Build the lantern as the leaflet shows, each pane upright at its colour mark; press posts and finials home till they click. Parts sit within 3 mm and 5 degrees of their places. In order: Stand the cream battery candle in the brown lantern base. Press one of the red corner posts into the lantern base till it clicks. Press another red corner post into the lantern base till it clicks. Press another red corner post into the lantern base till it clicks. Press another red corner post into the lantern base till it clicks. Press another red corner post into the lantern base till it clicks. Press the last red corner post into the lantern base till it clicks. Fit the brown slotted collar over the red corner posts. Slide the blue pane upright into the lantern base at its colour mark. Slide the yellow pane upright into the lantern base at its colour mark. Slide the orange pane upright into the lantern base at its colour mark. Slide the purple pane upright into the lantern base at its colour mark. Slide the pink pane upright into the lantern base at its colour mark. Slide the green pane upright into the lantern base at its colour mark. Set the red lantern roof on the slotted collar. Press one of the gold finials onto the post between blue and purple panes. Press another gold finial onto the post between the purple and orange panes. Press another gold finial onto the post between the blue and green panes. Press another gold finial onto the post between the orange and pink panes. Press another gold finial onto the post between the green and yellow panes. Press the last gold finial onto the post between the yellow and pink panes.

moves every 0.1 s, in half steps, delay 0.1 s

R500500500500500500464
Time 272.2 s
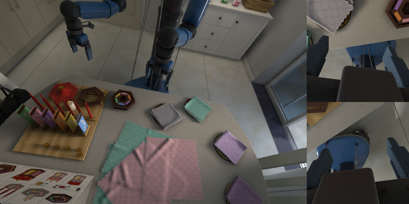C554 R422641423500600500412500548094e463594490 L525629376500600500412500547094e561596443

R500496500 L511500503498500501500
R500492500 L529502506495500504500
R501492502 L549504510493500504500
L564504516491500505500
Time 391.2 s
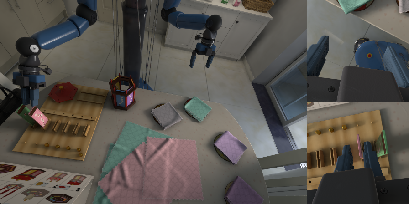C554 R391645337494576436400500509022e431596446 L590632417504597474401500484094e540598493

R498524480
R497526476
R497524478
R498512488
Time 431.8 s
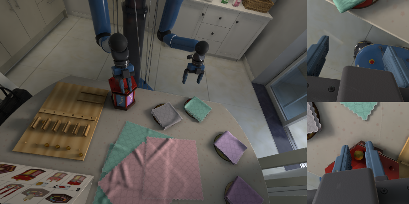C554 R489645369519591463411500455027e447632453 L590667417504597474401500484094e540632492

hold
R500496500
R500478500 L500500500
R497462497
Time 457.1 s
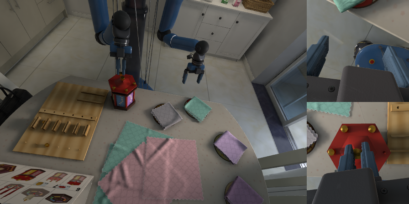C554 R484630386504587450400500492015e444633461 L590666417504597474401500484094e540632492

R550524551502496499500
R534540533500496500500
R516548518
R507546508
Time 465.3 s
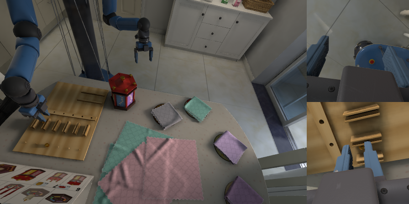C554 R390675338500600500488500401023e366612415 L506666457510597476407500462094e439632519

B491481507
B494486505
B496492503
hold
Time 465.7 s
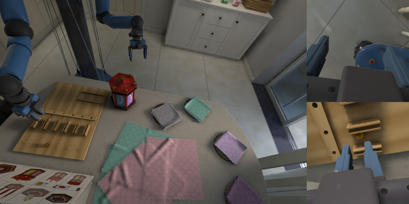C554 R385675339500600500490500400023e361612414 L498666459511597476408500460094e432632521

hold
hold
hold
hold
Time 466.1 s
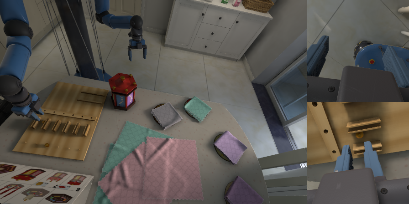C554 R386675339500600500490500400023e361612415 L499667460510597476408500460094e432632521

hold
R499512498
R503526495
R504540492
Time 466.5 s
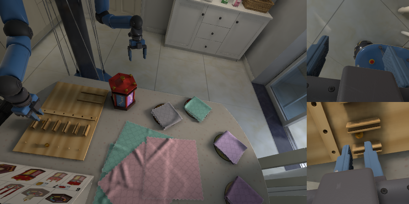C554 R385677338500600500490500400023e361611414 L498666460511597476408500460094e432632521

R502548493500502500500
R501542497
R500530500
R500514500
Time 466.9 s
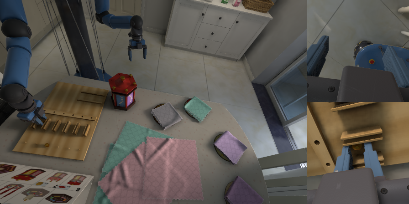C554 R386686337500600501489501401023e362608411 L499667459511597476408500460094e432632521

hold
hold
R499500503500500500477
hold
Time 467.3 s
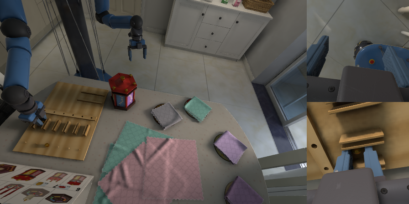C554 R386687337500600500489500401023e362608411 L499666460511597476408500460094e432632521

R500500500
hold
hold
hold
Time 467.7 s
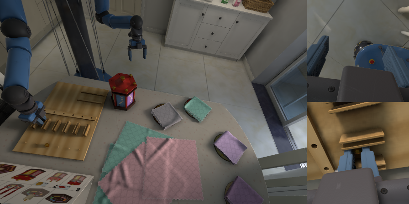C554 R386687337500600500489500401015e362608411 L499666460511597476408500460094e432632521

hold
hold
R500478500
R503454501500498500500
R515432508500496500500
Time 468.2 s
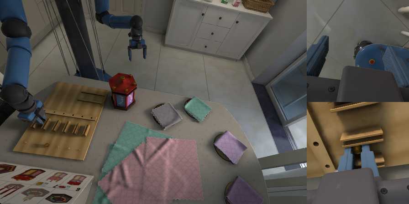C554 R386682337500600500490500401015e361609412 L499667459511597476408500460094e432632521

R529422518500492500500
R544422528500488500500
R559430534500486500500
R570442541502482499500
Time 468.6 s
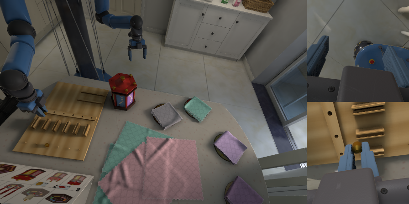C554 R395666343500600499498499400015e365612417 L499666460511597476408500460094e432632521

R577452545502480499500
R580462546500478500500
R582468547500478500500
R582470547502478499500
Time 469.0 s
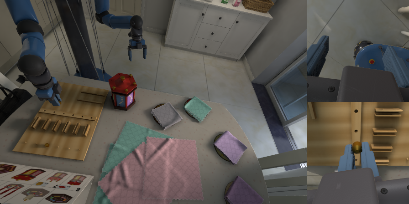C554 R413657354500600500514500401015e372613421 L499666460511597476408500460094e432632521

R584468547500478500500
R585468549500480500500
R583470549502480499500
R582470547502478499500
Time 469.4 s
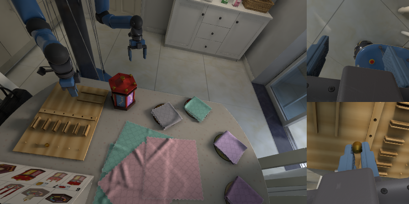C554 R431650365500600500530500405015e381610424 L499666460511597476408500460094e432632521

R582470547500478500500
R583470549499478498500
R582470547499478498500
R582470546500478500500
